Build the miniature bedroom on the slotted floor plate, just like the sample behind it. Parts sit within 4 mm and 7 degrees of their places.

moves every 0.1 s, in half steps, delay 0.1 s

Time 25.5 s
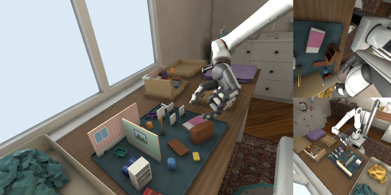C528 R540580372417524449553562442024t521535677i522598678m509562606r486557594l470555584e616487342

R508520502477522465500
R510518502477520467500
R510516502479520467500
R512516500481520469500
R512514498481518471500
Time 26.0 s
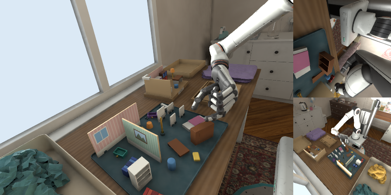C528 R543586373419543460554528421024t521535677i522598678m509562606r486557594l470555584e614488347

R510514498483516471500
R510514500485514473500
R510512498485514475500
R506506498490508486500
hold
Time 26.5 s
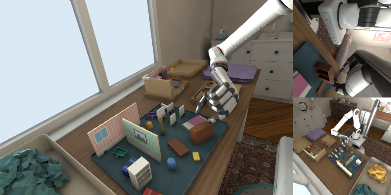C528 R546590373426558465544501410024t521535677i522598678m509562606r486557594l470555584e613489350

R500502500
hold
R502506500
R502520500
R502534502
R502542502500500498500
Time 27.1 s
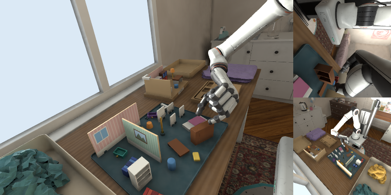C528 R546592374427559464544500410024t521535677i522598678m509562606r486557594l470555584e612490351

R502544500
R502538498
R502528498
R502514500
hold
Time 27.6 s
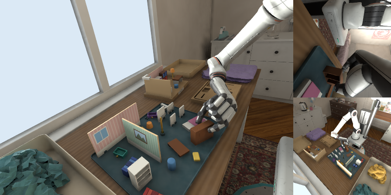C528 R546602374428559464544499410024t521535677i522598678m509562606r486557594l470555584e609492357

hold
hold
Rt500506500i500497500
hold
Rt500505500i500496500
Rt500504500i499496500
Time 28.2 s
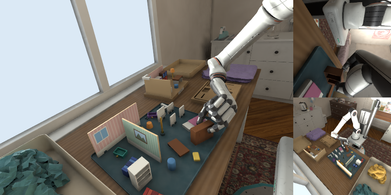C528 R546602374428559464544499410018t521540677i522596678m509562606r486557594l470555584e609492357

Rt500504500
Rt500504500i500496500
Rt500504500i501496500
Rt500503499i501497499
Rt500510497i501490497m500500496r500500497l500501497
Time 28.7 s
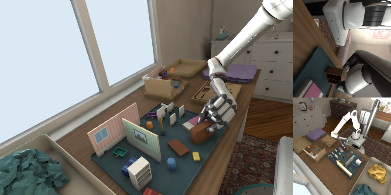C528 R546602374428559464544499410012t522544677i522592678m509562606r486557594l470555584e609492357

Rt501517495i502483495m500499495r500500496l501500496
Rt502519494i503482495r500500496l501501496
Rt502514496i502487496m500500495r500500496l501501496
Rt501506498i500496499m500500495r500500496
Rm500500496r500501496l500501497
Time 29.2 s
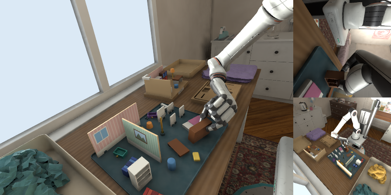C528 R546602374428559464544499410003t522550675i523585676m509562599r486557588l470557579e609492357

Rm500500496r500501496l500501497
R500490502500498500500i500495499m500500496r500501496l500501497
R498468504500496500500m500500496r499501496l500501497
R493458520504484496500i501494499m500501496l500501497
R487466544508468488500t501508498i501493498r499502498l500501498
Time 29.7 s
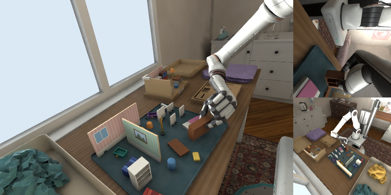C528 R546597375429560463546500411003t522550675i522586677m510562592r486558582l469559574e610492356

R480476559511456484500t501510497i502491497m499502498
R480484563513450484500t501512497i502489497r500502499
R484488562515448484500t501514496i502488496r500502499
R486490558517448485500t501516495i501486495
R488490554518448487500i502486495
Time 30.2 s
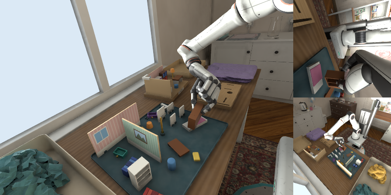C528 R544591390459574446579500439004t522550675i523585677m509564589r486561580l469559572e598499365

R490492548520446489500i502485495
R495494542522448493500t502516495
R497492540522448495500
R501492540524448497500
R503494536524448497500
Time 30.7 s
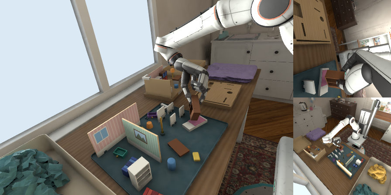C528 R544589403492586449599500484004t522550675i522585677m509564589r486561580l469559572e586505366

R505492534524446499500
R507492532524446503500
R509492532524448507500
R511492530524448507500
R511492530524448509500
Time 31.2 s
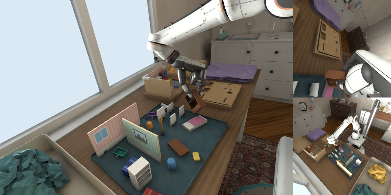C528 R546587414510595469594500533003t522550675i522585677m509564589r486561580l469559572e586500357

R513494528524448513500
R515494529522446515500
R517492527519448517500
R519492529519448519500
R521492529517448521500
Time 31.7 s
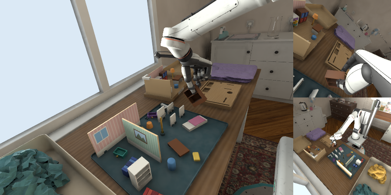C528 R549585423508599492567501574003t522550675i522585677m509564589r486561580l469559572e602490343

R521494527515448521500
R521494529513448522500
R523494529509448524500
R525494529507448524500
R521494527507456522500
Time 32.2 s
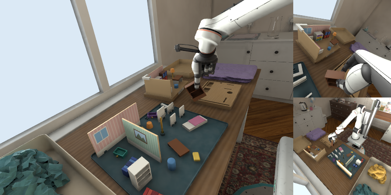C528 R554583432489599501523502597003t522550675i522585677m509564589r486561580l469559572e622485328

R517494523505466518500
R513496518504472514500
R513498516502476514500
R513498516502478512500
R513496518502478512500
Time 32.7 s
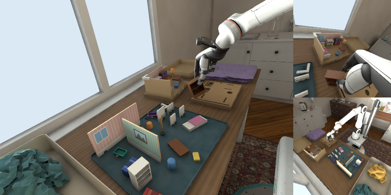C528 R557581437476597497493501600003t522550675i522585677m509564589r486561580l469559572e626485322

R511498516500478512500
R511498516498480512500
R511498516498480510500
R513498518498476512500
R515498521498472514500
